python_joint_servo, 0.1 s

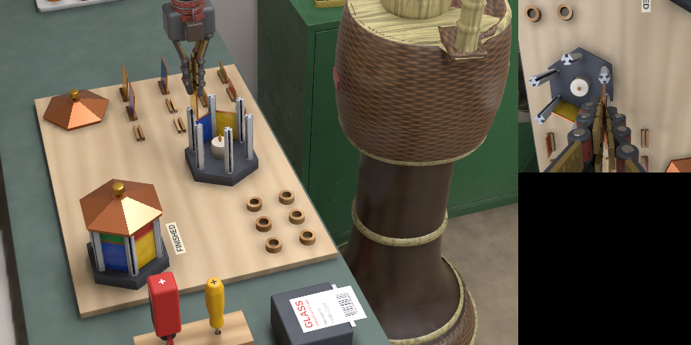R joints -25 15 30 92 0 43 -77, 543 235 1136, 0 0 -100, 98 20 0, 2. Torso joints 414. Base. Camera 564 1667 2111, -8 -76 -65, -99 11 0
arm.servo_j([-0.428, 0.258, 0.530, 1.602, 0.001, 0.747, -1.347])
arm.gripper.move(0.002)
torso.move(0.414)
base.move(0.000, 0.000, 0.000)

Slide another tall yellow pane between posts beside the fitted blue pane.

arm.servo_j([-0.429, 0.268, 0.536, 1.600, 0.001, 0.735, -1.347])
arm.gripper.move(0.000)
